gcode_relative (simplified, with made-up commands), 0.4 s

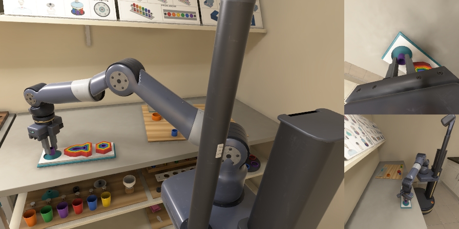R 440 526 48, 1 0 -100, 75 -66 1, 21. Base. Camera -360 388 558, 82 -37 -44, -38 -92 7

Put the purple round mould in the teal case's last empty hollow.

G91 G1 X-0.5 Y-0.6 Z-1.5 A0.0 B0.0 C0.0 S12.6
